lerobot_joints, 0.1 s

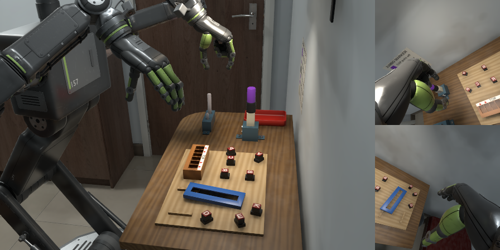R joints 100 57 -65 117 -103 98 -124, 454 -230 325, 0 0 -100, 100 0 0, 96, tips 15 -12 123, 21 106 124, 4 106 125, -13 107 122, -28 104 102. L joints 105 33 -80 109 71 -101 85, 487 110 294, 0 0 -100, -97 -24 0, 30, tips 15 -15 125, 15 -77 125, 6 -43 74, -10 -40 66, -21 -39 60. Torso joints 406. Base. Camera 807 -883 625, -35 82 -44, 93 37 -5
{"right_j1.pos": 99.8, "right_j2.pos": 56.7, "right_j3.pos": -65.3, "right_j4.pos": 116.9, "right_j5.pos": -102.8, "right_j6.pos": 97.9, "right_j7.pos": -123.9, "right_grip.pos": 100, "right_thumb_x.pos": 14.9, "right_thumb_y.pos": -12.1, "right_thumb_z.pos": 123.1, "right_index_x.pos": 21.1, "right_index_y.pos": 105.7, "right_index_z.pos": 124.2, "right_middle_x.pos": 4.0, "right_middle_y.pos": 106.4, "right_middle_z.pos": 125.3, "right_ring_x.pos": -12.5, "right_ring_y.pos": 106.7, "right_ring_z.pos": 121.6, "right_little_x.pos": -28.1, "right_little_y.pos": 104.4, "right_little_z.pos": 102.2, "left_j1.pos": 105.4, "left_j2.pos": 33.1, "left_j3.pos": -80.5, "left_j4.pos": 108.8, "left_j5.pos": 70.6, "left_j6.pos": -101.4, "left_j7.pos": 84.6, "left_grip.pos": 31, "left_thumb_x.pos": 15.2, "left_thumb_y.pos": -15.0, "left_thumb_z.pos": 124.5, "left_index_x.pos": 15.4, "left_index_y.pos": -76.6, "left_index_z.pos": 125.4, "left_middle_x.pos": 6.1, "left_middle_y.pos": -43.3, "left_middle_z.pos": 74.2, "left_ring_x.pos": -10.0, "left_ring_y.pos": -40.0, "left_ring_z.pos": 66.1, "left_little_x.pos": -21.1, "left_little_y.pos": -39.3, "left_little_z.pos": 59.6, "t1.pos": 406.5, "forward.pos": 0.0, "left.pos": 0.0, "turn_left.pos": 0.0}

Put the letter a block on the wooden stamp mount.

{"right_j1.pos": 99.8, "right_j2.pos": 56.7, "right_j3.pos": -65.2, "right_j4.pos": 117.0, "right_j5.pos": -102.8, "right_j6.pos": 97.9, "right_j7.pos": -123.9, "right_grip.pos": 100, "right_thumb_x.pos": 14.9, "right_thumb_y.pos": -12.0, "right_thumb_z.pos": 123.1, "right_index_x.pos": 21.1, "right_index_y.pos": 105.6, "right_index_z.pos": 124.3, "right_middle_x.pos": 3.9, "right_middle_y.pos": 106.3, "right_middle_z.pos": 125.3, "right_ring_x.pos": -12.6, "right_ring_y.pos": 106.7, "right_ring_z.pos": 121.6, "right_little_x.pos": -28.2, "right_little_y.pos": 104.3, "right_little_z.pos": 102.2, "left_j1.pos": 101.8, "left_j2.pos": 29.0, "left_j3.pos": -84.4, "left_j4.pos": 104.4, "left_j5.pos": 65.1, "left_j6.pos": -102.8, "left_j7.pos": 93.0, "left_grip.pos": 21, "left_thumb_x.pos": 15.2, "left_thumb_y.pos": -23.0, "left_thumb_z.pos": 124.5, "left_index_x.pos": 15.4, "left_index_y.pos": -71.6, "left_index_z.pos": 125.4, "left_middle_x.pos": 5.7, "left_middle_y.pos": -43.4, "left_middle_z.pos": 74.9, "left_ring_x.pos": -10.3, "left_ring_y.pos": -39.8, "left_ring_z.pos": 65.8, "left_little_x.pos": -21.5, "left_little_y.pos": -39.5, "left_little_z.pos": 59.3, "t1.pos": 406.4, "forward.pos": 0.0, "left.pos": 0.0, "turn_left.pos": 0.0}
